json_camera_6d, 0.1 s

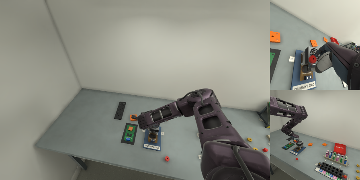R 101 233 722, -1 76 65, 68 -47 56, 19, tips 13 18 104, 12 61 106, 6 37 62, -8 33 55, -18 33 50. Base. Camera 758, 0 -75 -66
{"arm": {"position": [0.101, 0.233, 0.722], "rotation": [-0.733, -0.447, 0.513, 0.680, -0.471, 0.561], "gripper": 0.019, "thumb": [0.013, 0.018, 0.104], "index": [0.012, 0.061, 0.106], "middle": [0.006, 0.037, 0.062], "ring": [-0.008, 0.033, 0.055], "little": [-0.018, 0.033, 0.050]}, "base": [0.000, 0.000, 0.000]}

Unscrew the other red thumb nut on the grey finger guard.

{"arm": {"position": [0.101, 0.230, 0.723], "rotation": [-0.319, -0.625, 0.712, 0.948, -0.207, 0.243], "gripper": 0.012, "thumb": [0.012, 0.022, 0.104], "index": [0.012, 0.056, 0.106], "middle": [0.005, 0.037, 0.062], "ring": [-0.008, 0.034, 0.055], "little": [-0.018, 0.033, 0.049]}, "base": [0.000, 0.000, 0.000]}
